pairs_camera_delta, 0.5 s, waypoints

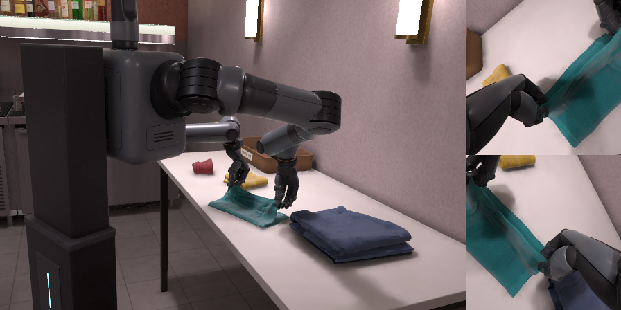R 153 161 1405, -29 95 -12, 50 26 83, 0, tips 16 43 122, 24 57 125, 6 57 124, -13 51 121. L -2 112 1566, -39 92 -2, -72 -32 -62, 0, tips 16 -43 121, 24 -56 124, 6 -56 123, -13 -52 121. Base. Camera 1367, 4 -97 -25

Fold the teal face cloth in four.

R: position x=+6 y=+27 z=+15 rotation rx=-3.6 ry=-0.4 rz=+2.2 thumb thumb_x=+3 thumb_y=+18 thumb_z=-8 index index_x=-1 index_y=-13 index_z=-5 middle middle_x=+0 middle_y=-6 middle_z=-2 ring ring_x=+0 ring_y=+0 ring_z=+0 | L: position x=+6 y=+28 z=+14 rotation rx=-2.6 ry=-0.6 rz=+3.4 thumb thumb_x=+4 thumb_y=-15 thumb_z=-7 index index_x=-1 index_y=+11 index_z=-5 middle middle_x=+0 middle_y=+4 middle_z=-2 ring ring_x=+0 ring_y=+0 ring_z=+0 | base forward=+0 left=+0 turn_left=+0.0
